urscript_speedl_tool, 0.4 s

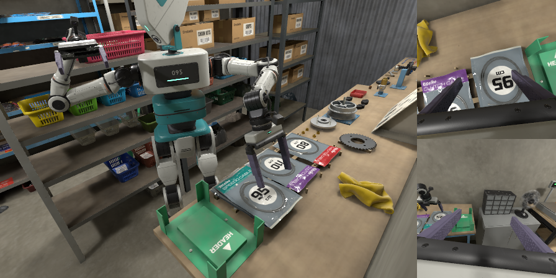R -431 139 780, 44 29 -85, -89 0 -46, 128. L 191 496 593, 24 92 -30, -80 1 -60, 128. Base. Camera 610, -3 50 87, 100 7 0

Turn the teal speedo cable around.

speedl(in_tool([0.000, 0.000, 0.000, 0.00, 0.00, 0.00]), a=5) # right
rq_move(0) # right
speedl(in_tool([-0.096, 0.108, 0.050, -0.06, -0.28, 0.09]), a=5) # left
rq_move(0) # left
set_base([0.000, 0.000, 0.000])
